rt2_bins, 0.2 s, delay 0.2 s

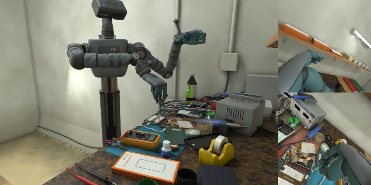R 406 208 123, 3 6 -100, 71 70 6, 2, tips 14 38 124, 25 56 126, 6 53 125, -10 42 58, -22 41 53. L 322 388 411, 79 -56 -24, -61 -76 -23, 96, tips 15 12 123, 21 -106 124, 4 -106 125, -13 -107 122, -28 -104 102. Camera 1174 -46 342, -96 20 -22, 20 98 -1

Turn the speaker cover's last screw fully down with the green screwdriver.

0 126 126 127 128 128 128 255 128 128 128 128 128 128 128 128 128 128 128 128 128 128 128 128 128 128 128 128 128 0 128 128 128 128 128 128 128 128 128 128 128 128 128 128 128
